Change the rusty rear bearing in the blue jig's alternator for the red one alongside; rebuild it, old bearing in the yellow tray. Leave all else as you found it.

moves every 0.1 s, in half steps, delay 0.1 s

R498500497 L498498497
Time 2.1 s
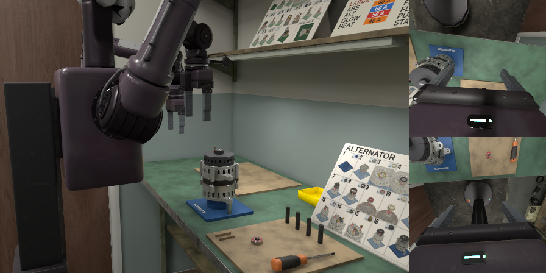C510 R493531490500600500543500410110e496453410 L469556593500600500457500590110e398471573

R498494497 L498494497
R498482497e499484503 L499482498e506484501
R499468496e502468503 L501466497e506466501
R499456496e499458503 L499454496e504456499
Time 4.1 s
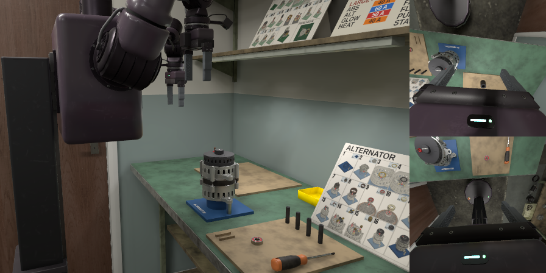C510 R493505490500600500543500410110e496427410 L469530593500600500457500590110e398445573

B504519498
B506530497
B507539496
B508545496
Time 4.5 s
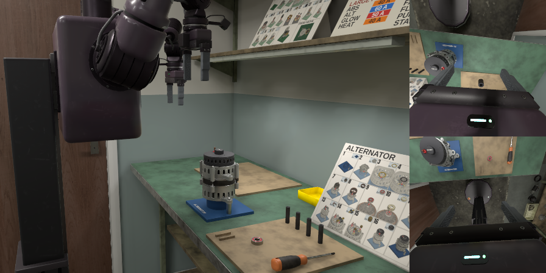C510 R492505495500600501542501409110e493427417 L469529598500600501457499590110e397445580

B509548495
B509548495
B508544495
B507537496
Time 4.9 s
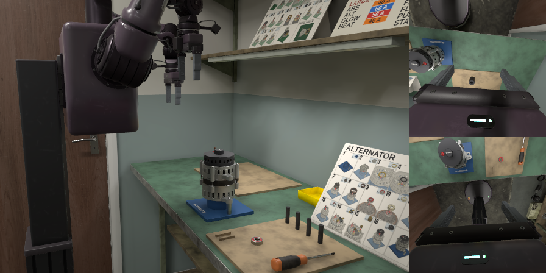C510 R486505519500600500541500409110e487427436 L464531623500600499459500591110e393445601

B505528497
B503518499
hold
L499496491
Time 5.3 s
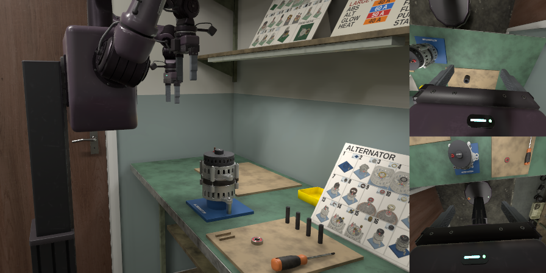C510 R484505529500600500540500409110e484427447 L463530633500600500459500591110e391445614

hold
hold
hold
hold
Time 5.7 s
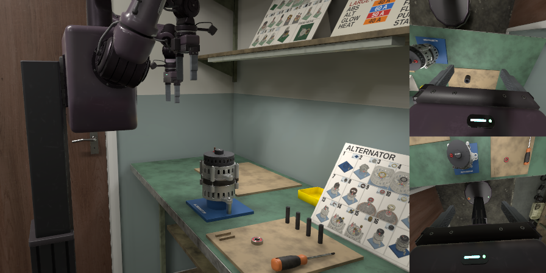C510 R484505527500600500540500409110e484427448 L463530631500600500459500591110e391445614

hold
hold
hold
R500500490500502500460
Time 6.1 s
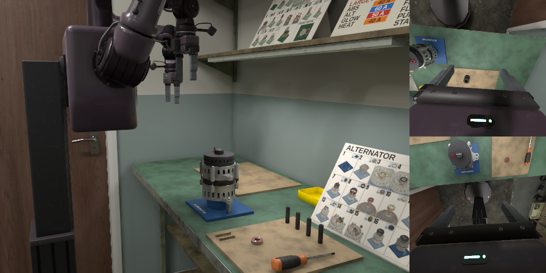C510 R483505529500600500540500409110e484427448 L463530633500600500459500591110e391445614

R506510488500510500460 L499498496
R515522483500520500460
R525536473500532500460
R535548463500542500460
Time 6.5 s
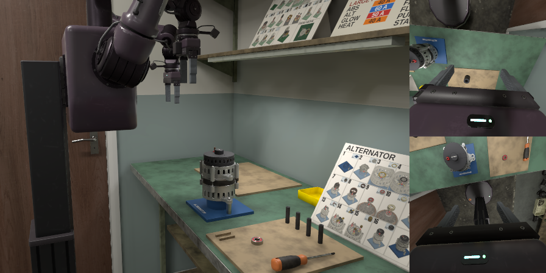C510 R486508526500600500530500405081e486428447 L463530632500600500459500591110e391445614

R546562451500554500474
R553572444502564499500
R555576442502566499500
R555576442500568500500e536538471
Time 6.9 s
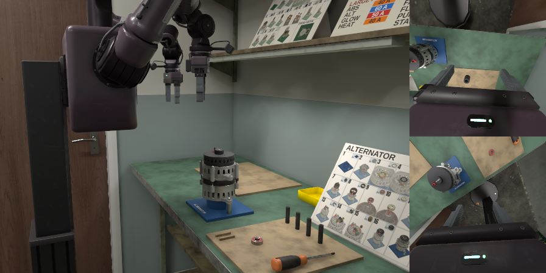C510 R497523516500600500487500401070e495435441 L463530632500600500459500591110e391445614

R555574442499568498500 L496498498
R555574445499566498500
R553576444499568498500
R555574442501568497500e534560464
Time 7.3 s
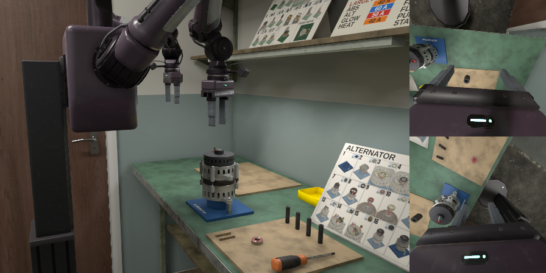C510 R509540504499600500440499420048e502444434 L462530632500600500459500591110e390445614

R557574441502568499500e532568461
R557576441502568499500e527568462
R558576443501566497500e524572464
R556574444499566498500e517566469
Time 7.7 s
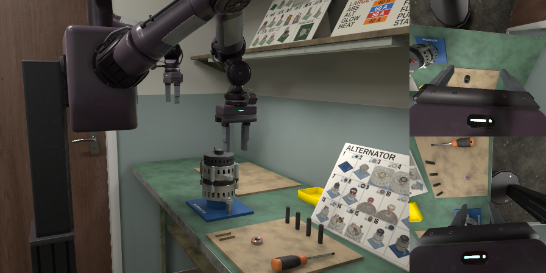C510 R520555493499600500410499455048e509458425 L463530632500600500459500591110e390445614

R555574445500568500500e512570468
R556574447502568499500e507570468
R557576446501568497500e505570472
R556576444499568498500e505560482
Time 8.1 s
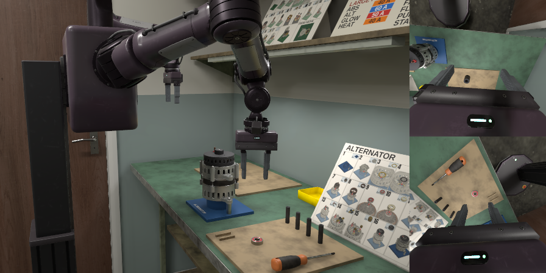C510 R533572482499600500400499506048e511473417 L463530632500600500459500591110e390445614

R556574444499566498500e503556486
R557574446501566497500e503548493
R557574446502568499500e503550498
R554572448502566499500e506544501
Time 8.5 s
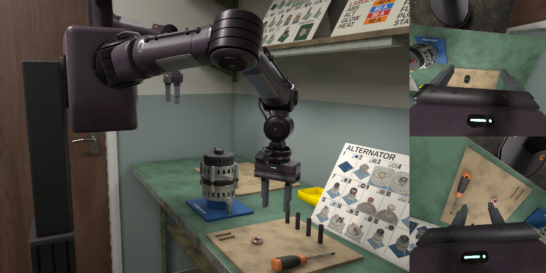C510 R546589469500600500416500555048e512486413 L463530632500600500459500591110e390445614

R546564454502558499500e507536507
R540552463499548498500e511528516
R528538473499536498500e511520516
R519524482501524497500
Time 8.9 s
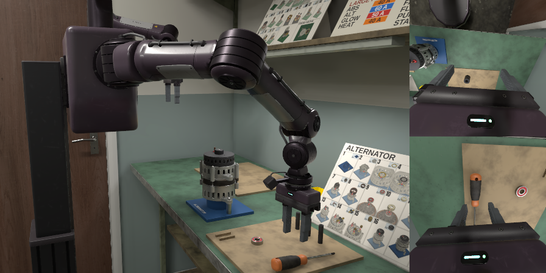C510 R558605458499600500451500587048e513494414 L463530632500600500459500591110e390445614

R510512490501512497500
hold
R497498499500500500500
hold
hold
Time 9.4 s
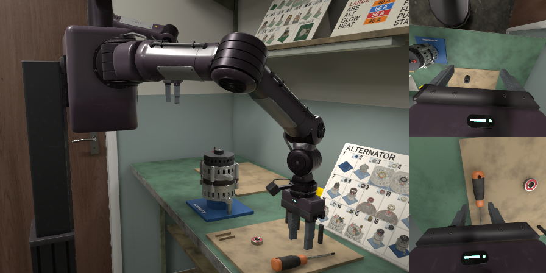C510 R560607456500600500458500591048e513496415 L463530632500600500459500591110e390445614

hold
L496498501499500498500
L494498502498500497500
L492496503497500495500
L488496504495498493500
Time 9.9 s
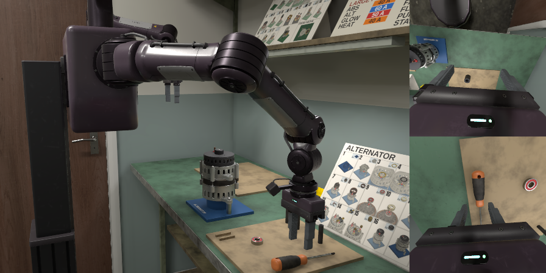C510 R560607456500600500458500591048e514496415 L462530632501600499460502591110e389446614

L488498504496498491500
L488498504495500489500e477512502
L489498502492502488500
L490500500491502487500
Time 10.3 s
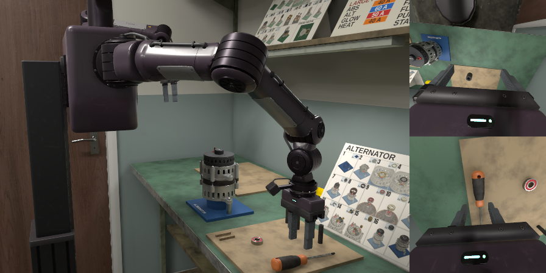C510 R559607456500600500458500591048e513496415 L460529634509599495459508591110e383449615

L493502497491502484500
L495502493491504484500
L498504489489506484500
R499498498 L503504486487508482500
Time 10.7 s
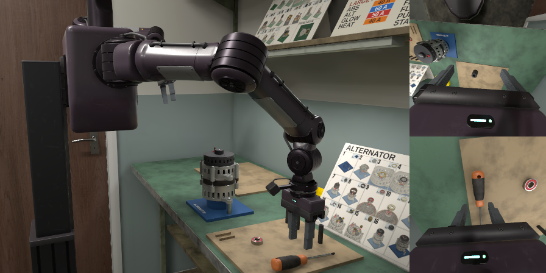C510 R559607456500600500458500591048e514496415 L460530633520597487463520591110e375456616

L511504480488510479500e475546513
L516506474487512477500e477556516
L522504468487514477500e485558517
L528502463489518476500e491558518
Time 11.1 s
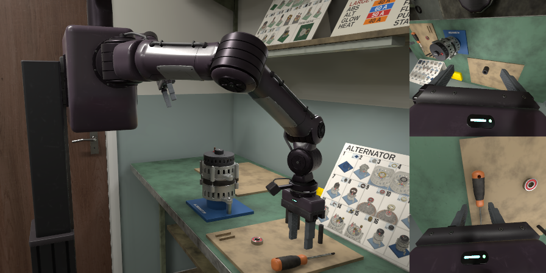C510 R560607456500600500458500591048e514496415 L462531629532592477473532591110e368466618

L534500457490522475500e499560520
L538496449490524475500e508560522
L542492444490526475500e514562524
L547488441492528474500e524556525
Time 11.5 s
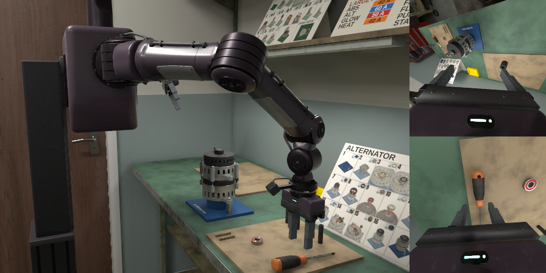C510 R560607456500600500458500591048e514496415 L471531619544581462498544590110e367478622

L548484435495530475500e531550524
L545478432497532475500e538540523
L543476429498532477500e543534524
L539474427500532478500
